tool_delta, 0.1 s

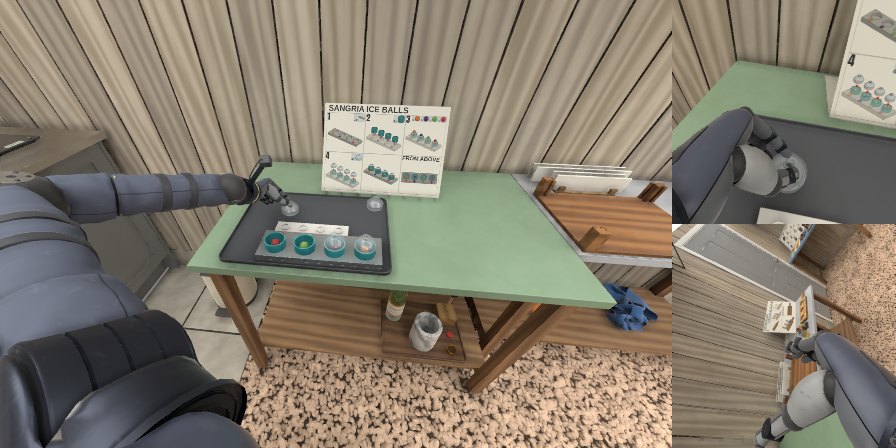R 502 20 23, 13 -7 99, 95 29 -10, 96, tips 15 -12 123, 21 106 124, 4 106 125, -13 107 122, -28 104 102. L -152 458 642, 61 76 23, 34 0 -94, 5, tips 15 -31 125, 16 -59 127, 7 -44 69, -10 -40 61, -21 -39 55. Base. Head 34 41. Camera 516, 0 65 76, 100 0 0

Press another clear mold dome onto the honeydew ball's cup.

R500500499500500500500t500500500i500500500r500500500 L521509475499500501495t501488497i502512496m500500498r500500498l500500498 B500500500
